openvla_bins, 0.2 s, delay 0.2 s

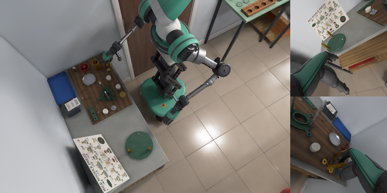R -323 -311 1762, -4 19 98, -92 39 -11, 13, tips 16 35 123, 23 63 125, 7 62 124, -10 43 56, -22 42 51. L 190 155 1542, 6 38 92, 77 -60 20, 96, tips 15 12 123, 21 -106 124, 4 -106 125, -13 -107 122, -28 -104 102. Base. Camera 1609, -5 -39 -92

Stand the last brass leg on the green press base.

147 148 118 126 117 102 0 128 128 128 128 128 128 128 128 128 128 128 128 128 128 128 128 128 128 128 128 128 255 128 128 128 128 128 128 128 128 128 128 128 128 128 128 128 128 128 128
